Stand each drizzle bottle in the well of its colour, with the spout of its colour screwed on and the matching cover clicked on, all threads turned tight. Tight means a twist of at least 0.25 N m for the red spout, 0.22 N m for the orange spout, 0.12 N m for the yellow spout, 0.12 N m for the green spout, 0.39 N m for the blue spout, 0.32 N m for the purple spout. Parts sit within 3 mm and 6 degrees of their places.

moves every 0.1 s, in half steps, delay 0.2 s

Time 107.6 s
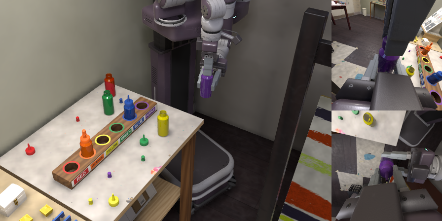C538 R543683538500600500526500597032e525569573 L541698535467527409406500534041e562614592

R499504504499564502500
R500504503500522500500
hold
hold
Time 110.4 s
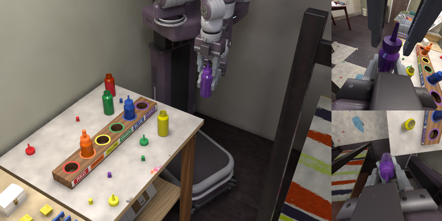C538 R543683538499600500408499540044e525569573 L541698535467526409406500534041e562613592

R500498503502394501500
R500496503502394501500
R500496503502394501500
R500498503500394500500
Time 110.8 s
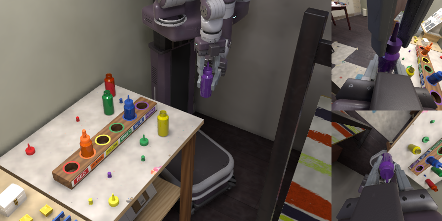C538 R543683538500600500413499451044e525569573 L541698535467526409406500534041e562613592

R502498504500392500500
R500498503502394501500
R500498503502394501500
R500498503500392500500
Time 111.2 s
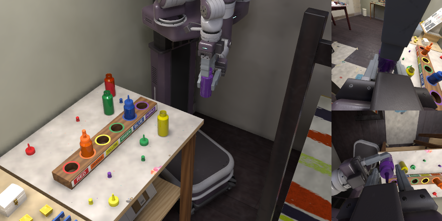C538 R543683538499600500477500403044e525569573 L541698535467526409406500534041e562613592

R500498503500394500500
R500498503500394500500
R500498503500392500500
R500496503500392500500
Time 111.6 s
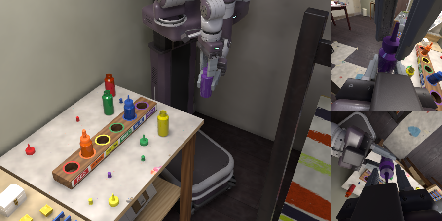C538 R543683538500600500547500412044e525569573 L541698535467526409406500534041e562613592

R500496503502394501500
R500498503502394501500
R500498503500394500500
R500498503500420500500
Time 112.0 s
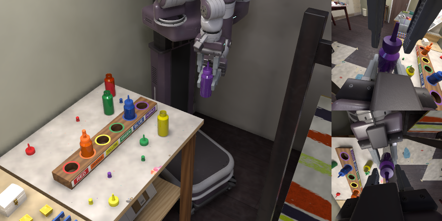C538 R543683538499600500597501474044e525569573 L541698535467526409406500534041e562613592

R500498503500464500500
hold
R500498503500502500460
R500498503500502500460
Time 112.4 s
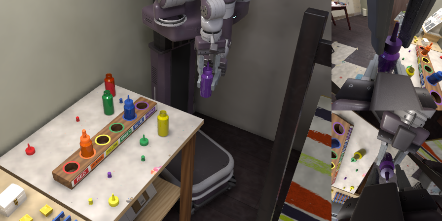C538 R543683538499600500598501521044e525569573 L541698535467526409406500534041e562613592

R500498503498500499461
hold
hold
R500498503499528502500
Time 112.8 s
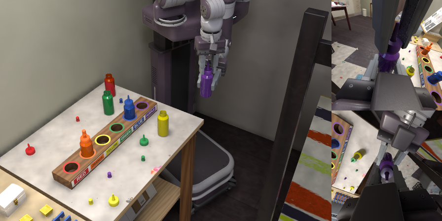C538 R543683538500600500598500520032e525569573 L541698535467526409406501534041e562613592

R500498503499574502500
R500498503498600499500
R500498503498604499500
R500498503499606502500
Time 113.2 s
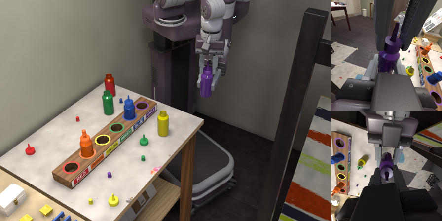C538 R543683538500600500599500483032e525569573 L541698535467526409406500534041e562614592

R500498503499608502500
R500498503497606500500
R500498503497608500500
R500498503497606500500
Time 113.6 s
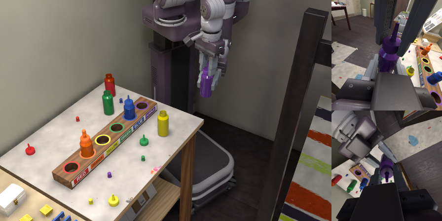C538 R543683538500600500546500411032e525569573 L541698535467526409406500534041e562614592

R500498503499608502500
R500498503499590502500
R500498503499560502500
R500498503500540500500
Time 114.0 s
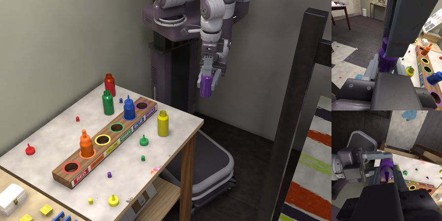C538 R543683538500600500479500402032e525569573 L541698535467526409406499534041e562614592

R500498503500536500500
R500498503499536502500
R500498503499536502500
R500498503499554502500
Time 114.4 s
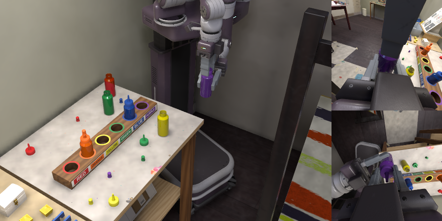C538 R543683538500600500448500415032e525569573 L541698535467526409406499534041e562613592

R500498503499582502500
R500498503499602502500
R500498503499606502500
R500498503499608502500
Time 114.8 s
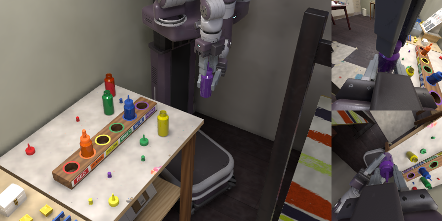C538 R543683538500600500408500460032e525569573 L541698535467526409406499534041e562613592

R500498503500608500500
R500498503500588500500
R500498503499560502500
R500498503499542502500
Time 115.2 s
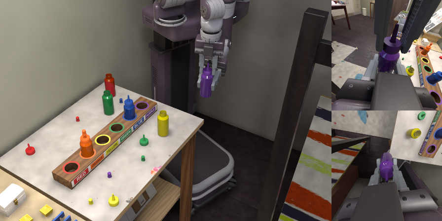C538 R543683538500600500404500528032e525569573 L541698535467527409406499534041e562613592

R500498503500536500500
R499498502500534500500
R499498502500536500500
R500498503499554502500
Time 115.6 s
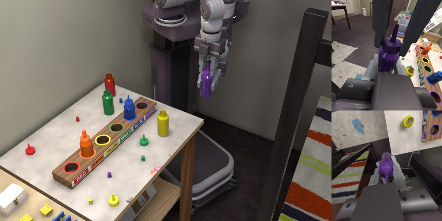C538 R543684538500600500419500558032e525569573 L541698535467527409406500534041e562613592

R500498503499584502500
R500498503500602500500
R500498503500606500500
R500498503500606500500
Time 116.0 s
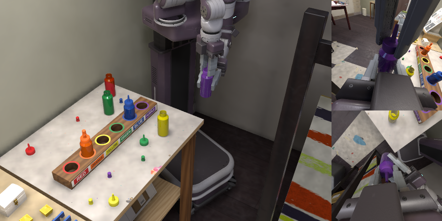C538 R543684538500600500458500591032e525569573 L541698535467526409406500534041e562613592

R500498503500606500500
R500498503500606500500
R500498503500606500500
R500498503499578502500
